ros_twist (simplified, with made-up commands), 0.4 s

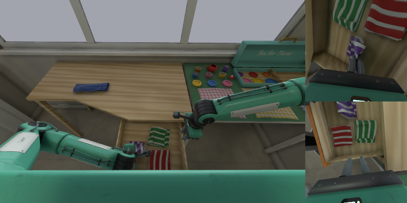R 372 -157 810, -3 20 -98, 100 0 -3, 25. L 325 106 691, 45 -1 -89, -89 -7 -45, 5. Base. Head 0 52. Camera 129 -1 1395, 61 0 -79, 0 -100 0

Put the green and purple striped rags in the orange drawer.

right_twist: {linear: {x: 0.000, y: 0.000, z: 0.000}, angular: {x: 0.00, y: 0.00, z: 0.00}}
right_gripper: {position: 0.025}
left_twist: {linear: {x: -0.019, y: 0.000, z: -0.019}, angular: {x: 0.00, y: 0.07, z: 0.00}}
left_gripper: {position: 0.000}
cmd_vel: {linear: {x: 0.000, y: 0.000}, angular: {z: 0.000}}
head: {pan: 0.00, tilt: 0.00}
